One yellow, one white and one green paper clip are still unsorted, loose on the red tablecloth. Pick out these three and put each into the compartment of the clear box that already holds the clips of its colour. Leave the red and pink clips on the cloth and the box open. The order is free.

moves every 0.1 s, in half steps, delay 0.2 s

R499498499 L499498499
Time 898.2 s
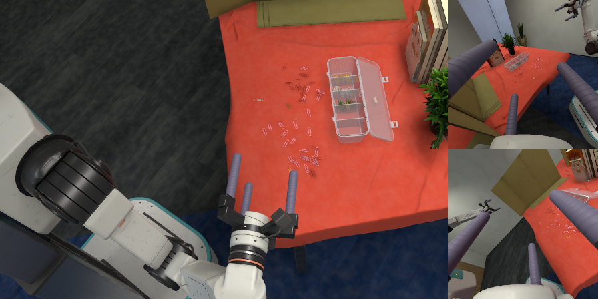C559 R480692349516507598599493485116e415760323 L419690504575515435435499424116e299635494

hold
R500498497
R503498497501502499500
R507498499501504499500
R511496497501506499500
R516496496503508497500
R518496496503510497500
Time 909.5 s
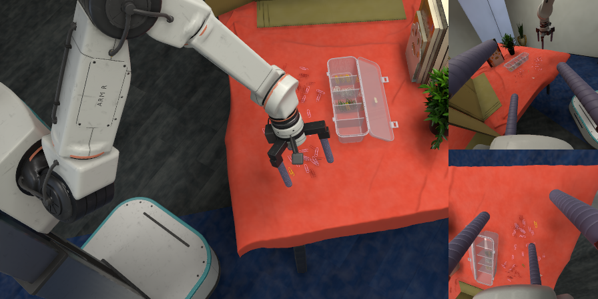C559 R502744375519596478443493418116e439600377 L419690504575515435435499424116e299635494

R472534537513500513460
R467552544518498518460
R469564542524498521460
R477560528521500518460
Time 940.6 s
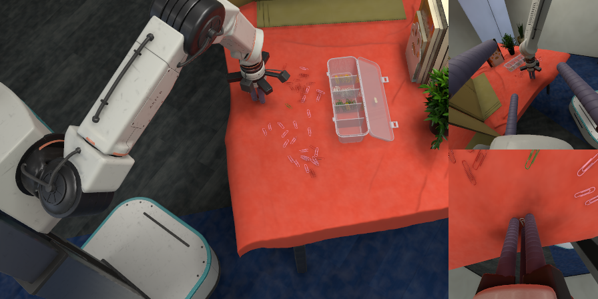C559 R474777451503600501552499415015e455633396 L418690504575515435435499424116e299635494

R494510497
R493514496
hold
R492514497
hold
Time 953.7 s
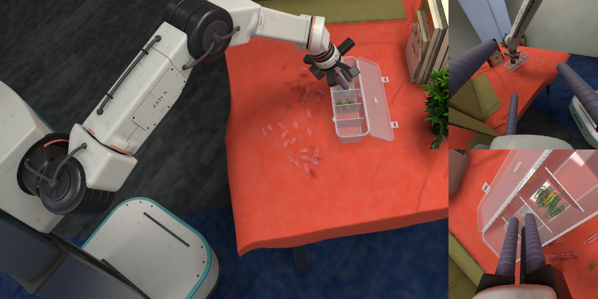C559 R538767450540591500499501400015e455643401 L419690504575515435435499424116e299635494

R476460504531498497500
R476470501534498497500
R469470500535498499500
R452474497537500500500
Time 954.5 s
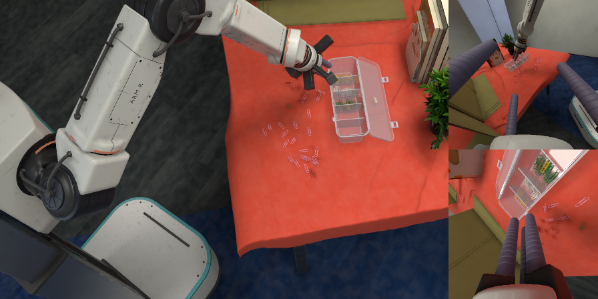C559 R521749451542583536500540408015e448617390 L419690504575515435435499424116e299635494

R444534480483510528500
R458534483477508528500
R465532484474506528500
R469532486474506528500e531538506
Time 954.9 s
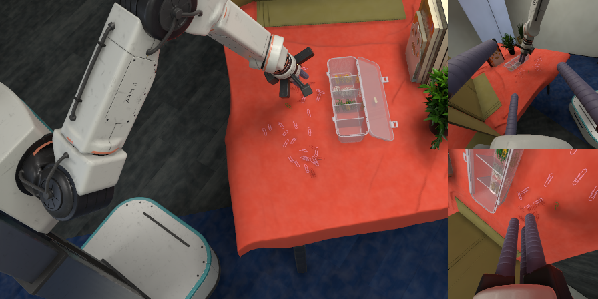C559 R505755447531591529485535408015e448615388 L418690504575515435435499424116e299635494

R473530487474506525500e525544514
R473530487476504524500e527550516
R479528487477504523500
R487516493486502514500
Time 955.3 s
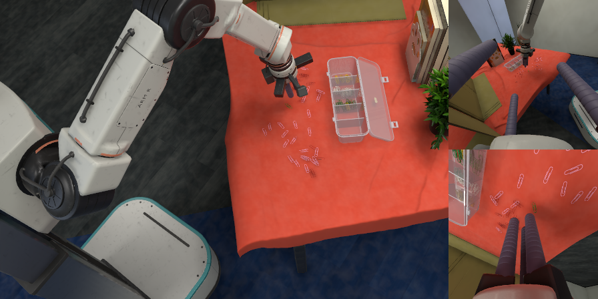C559 R498762444512599510475513404015e454622389 L419690504575515435435499424116e299635494

R496504496
hold
R499496499500500500500
R499498499
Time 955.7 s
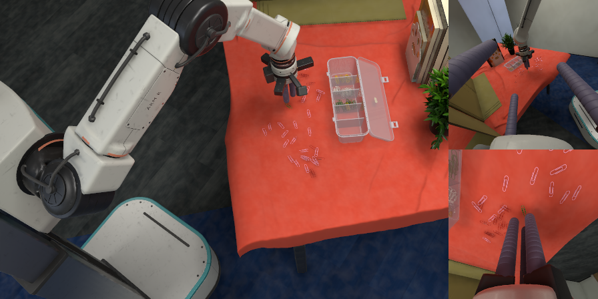C559 R495767443502600499473499404015e457628390 L419690504575515435435499424116e299635494

R500504497
R500526497
R501546496
R500544497499498499500
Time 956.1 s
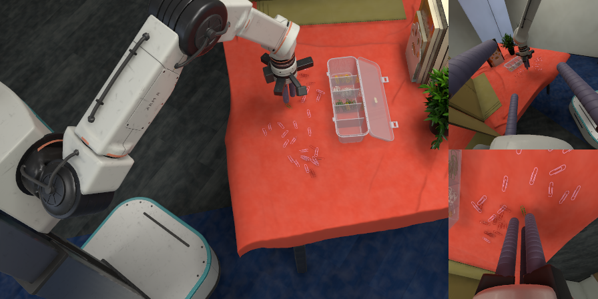C559 R495767443501600498473499404015e457628391 L418690504575515435435499424116e299635494

R500530497
R499518499
R499512499
R497506500
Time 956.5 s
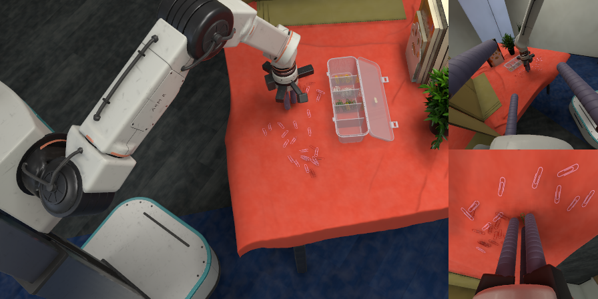C559 R496776442502600497474498404015e458635393 L419690504575515435435499424116e299635494

R496506501
hold
hold
R496506499
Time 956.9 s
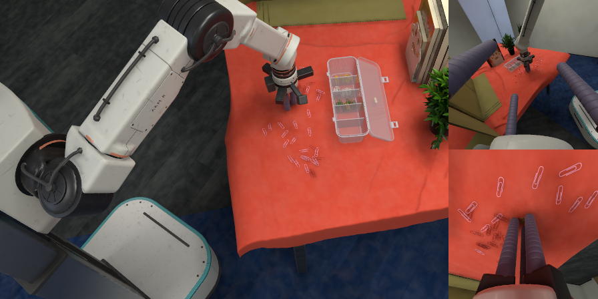C559 R496777443502600498474499404015e458636394 L418689504575515435435499424116e299635494

hold
hold
R496510499
R494514500
hold
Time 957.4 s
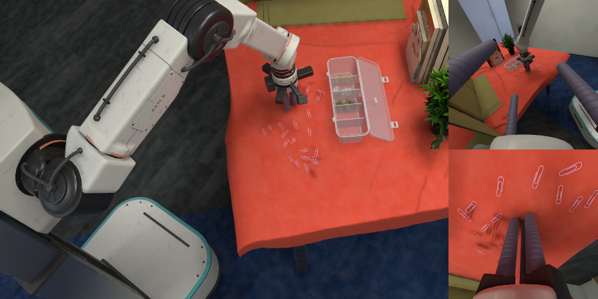C559 R495777443502600498474499404015e458636394 L418690504575515435435499424116e299635494

hold
R494514500
R494514500500500500496
hold
hold
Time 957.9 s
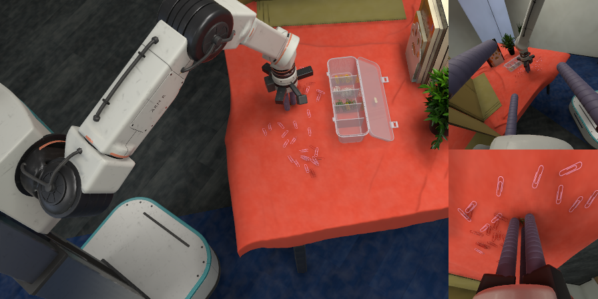C559 R495777443502600498474499404014e458636394 L418690504575515435435499424116e299635494

hold
R496514499499500501497
hold
R496514499500500500495
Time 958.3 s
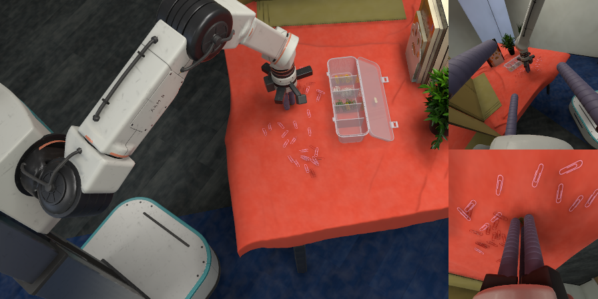C559 R495777443503600498474499403011e458636394 L418690504575515435435499424116e299635494

hold
R497512497500500500510
R497502497
R497488497500500500495
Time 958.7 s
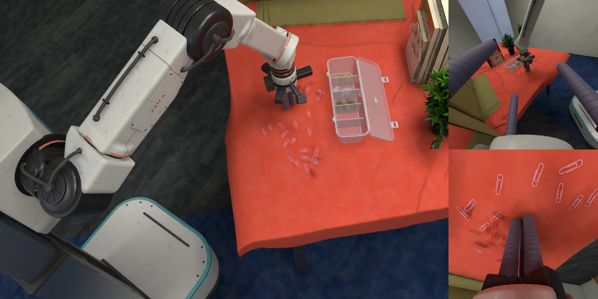C559 R495777443502600498474499403009e458636394 L418689504575515435435499424116e299635494

R497466497500500500483
R500448497
R500462497
hold
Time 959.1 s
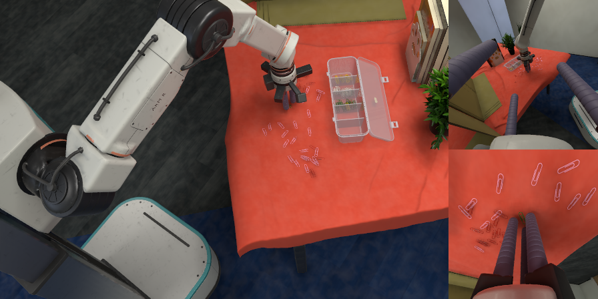C559 R495774443502600498474499403010e458633393 L419690504575515435435499424116e299635494

hold
hold
R499498499
hold
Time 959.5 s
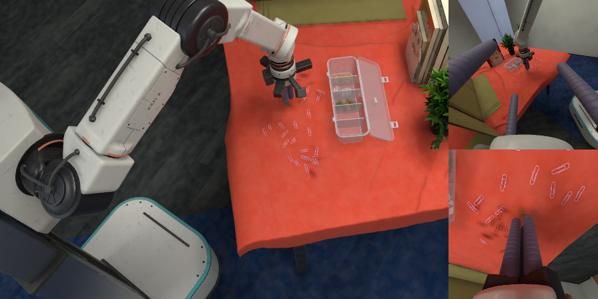C559 R495769443502600498474499403008e457630392 L418690504575515435435499424116e299635494

hold
hold
hold
hold
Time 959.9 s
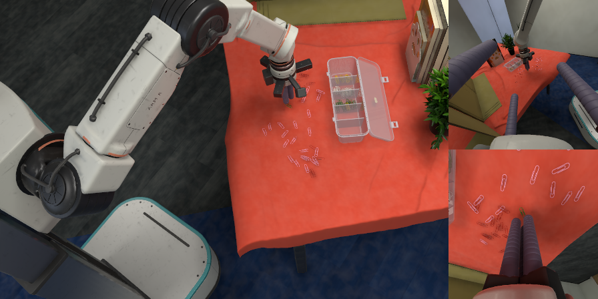C559 R495769443502600498474499403008e457630392 L419690504575515435435499424116e299635494

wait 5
R500488497500500500510
R500480497500500500508
R501480496
R503486492
hold
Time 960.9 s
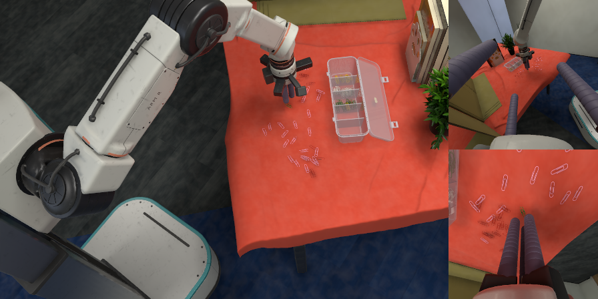C559 R495767443502600498474499403018e457628391 L419690504575515435435499424116e299635494

hold
hold
hold
R500498497
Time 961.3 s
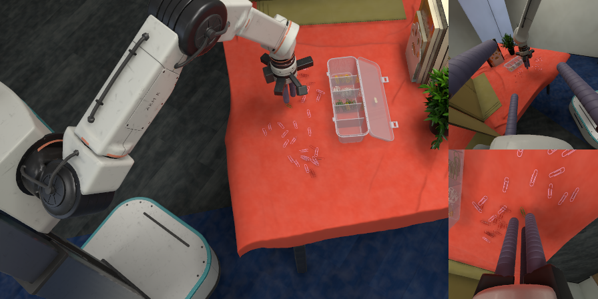C559 R495766442502600498474499403016e457627390 L419690504575515435435499424116e299635494

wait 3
R500526500501496501500
R500552503501492501500
R500550500500490500500
R500532500500488500500
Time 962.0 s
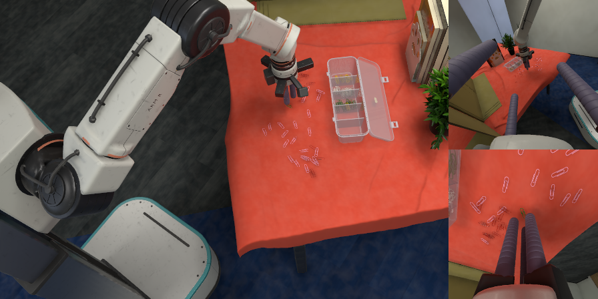C559 R496770442501600498476499403016e458629390 L418690504575515435435499424116e299635494

R499520499
R499512499501498499500
R497506500
R496506501
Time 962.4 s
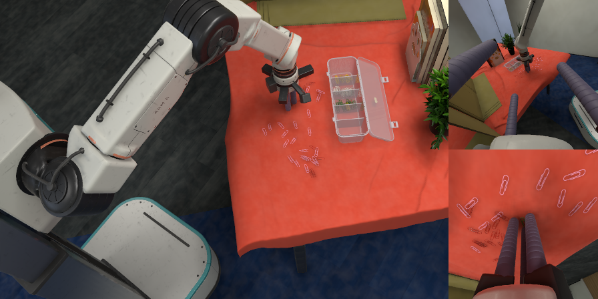C559 R496777443501600498482498402016e460636392 L419690504575515435435499424116e299635494

hold
hold
hold
hold
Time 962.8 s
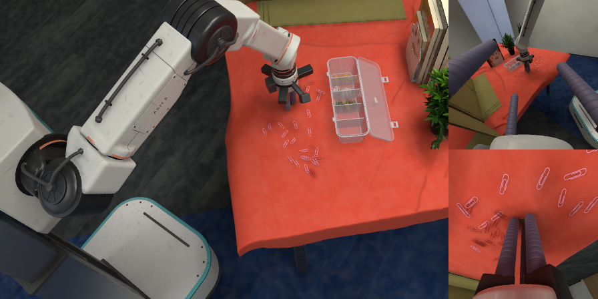C559 R496777443502600499482499402016e460636392 L418690504575515435435499424116e299635494

R494504500
hold
hold
hold
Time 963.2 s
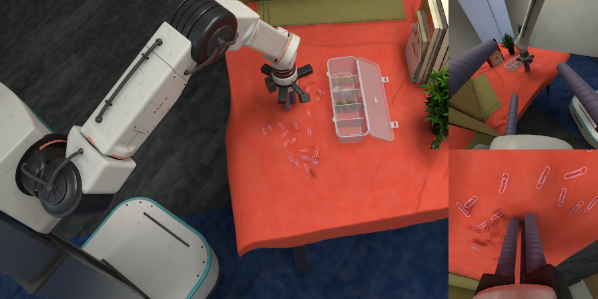C559 R495777443502600499482499402015e460636392 L418690504575515435435499424116e299635494

hold
R494508500
R494512500
R494514500
R493514501
hold
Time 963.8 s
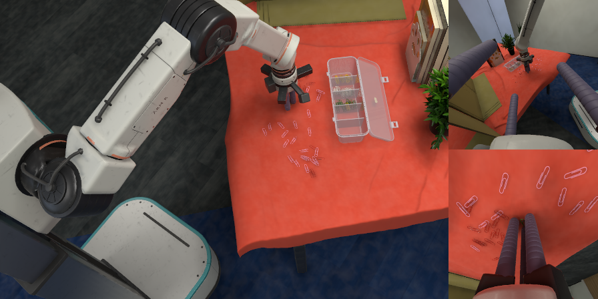C559 R495777443502600499482499402015e460636393 L418689504575515435435499424116e299635494

R493514501500500500495
hold
hold
hold
hold
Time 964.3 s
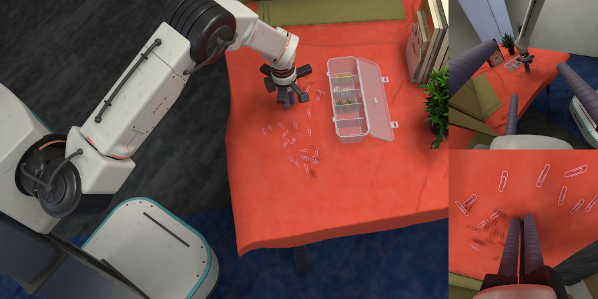C559 R495777443502600499483499402011e460636393 L418690504575515435435499424116e299635494

hold
R496512499
R497502497
R499486496499500501495
R499464496500500500495
R499448499501500499495
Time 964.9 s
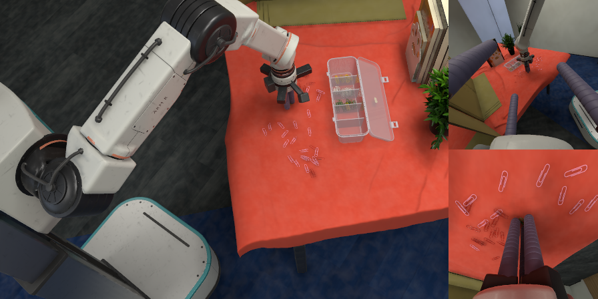C559 R495777443502600499483499402011e460636393 L419690504575515435435499424116e299635494

R497464497500500500500
L497498497
R501500499
hold
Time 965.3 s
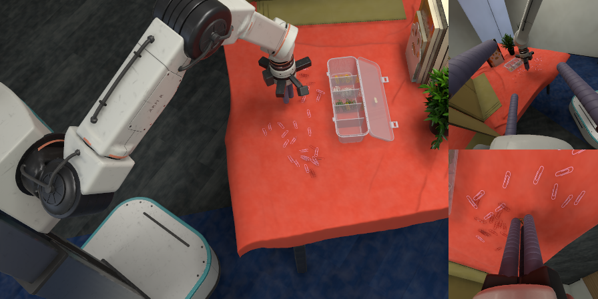C559 R495769443502600499483499402009e458630390 L418689504575515435435499424116e299635494

hold
R497498497
hold
hold
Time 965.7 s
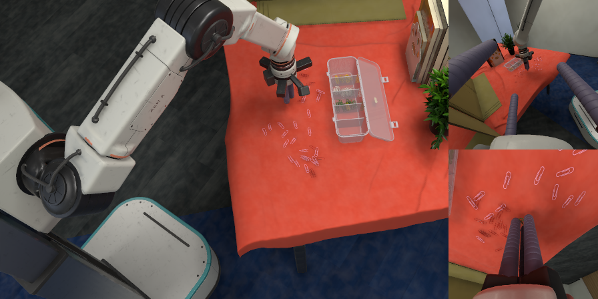C559 R495769443502600498483499402009e459630390 L419690504575515435435499424116e299635494

hold
R508486500511500489500
R518472501523498480500
R521462501527496476500
R524464501526496475500
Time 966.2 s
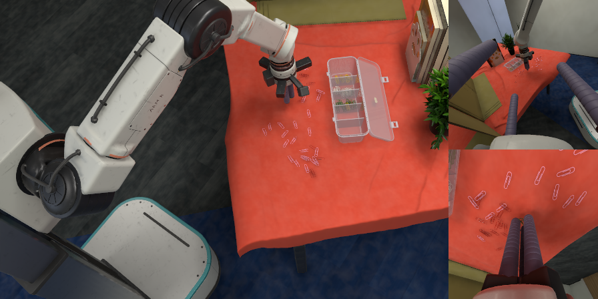C559 R496769444505600502483502402009e458628390 L419690504575515435435499424116e299635494

R527464502524496473500 L500498497
R531464500523496475500
R538462499523496475500
R550460496521494473500
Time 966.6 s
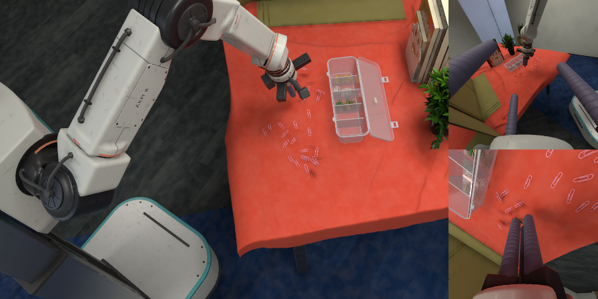C559 R501761444523595521488524404009e451618388 L418689504575515435435499424116e299635494

R569464490514492475500 L499498496
R582470486501494479500
R579484483484496487500
R565500480472500494500
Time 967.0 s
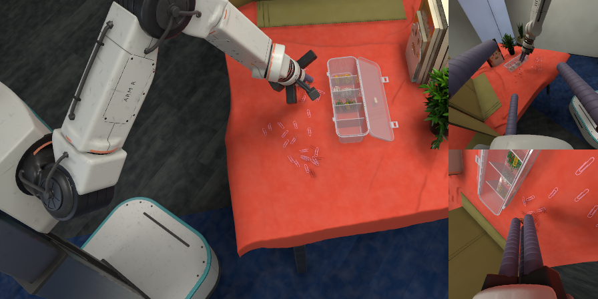C559 R513753443539585536499539408009e447614389 L418690504575515435435499424116e299635494

R550510482465504498500
R538512485465504501500e504544535
R527518487466504503500e504550538
R520522489469506503500e506554537
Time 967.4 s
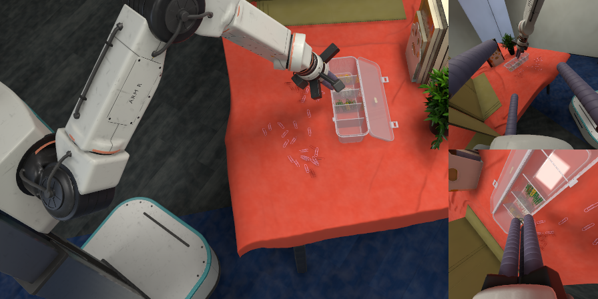C559 R528752440543588521502522402009e449619391 L419690504575515435435499424116e299635494

R511514492480504500500e504538524
Re501518510
hold
hold
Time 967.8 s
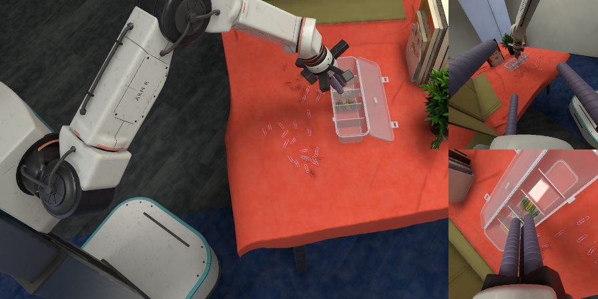C559 R533756438542591500499500400009e450627397 L419690504575515435435499424116e299635494

R504508499
R510524499
R517540497
R523550497500500500500
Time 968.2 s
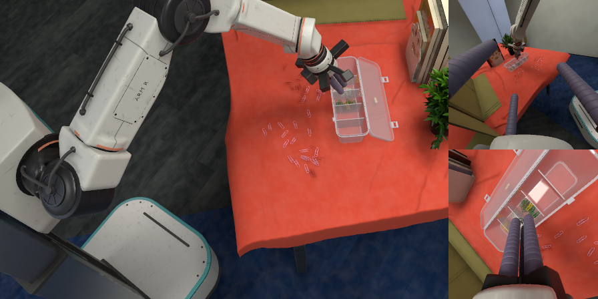C559 R533757438542591500499500400009e450628397 L418689504575515435435499424116e299635494

R523548497
R520540497
R513528499
R506516500501500499510
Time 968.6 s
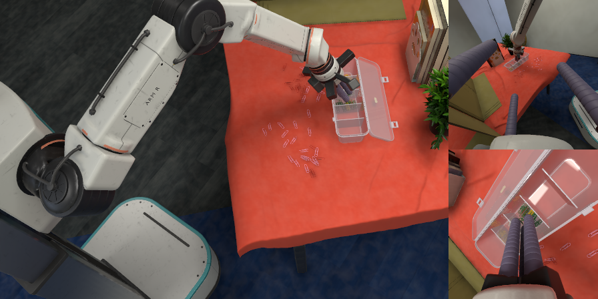C559 R538767438542591499498500400009e455638398 L419690504575515435435499424116e299635494

R501504499500500500506
hold
hold
hold
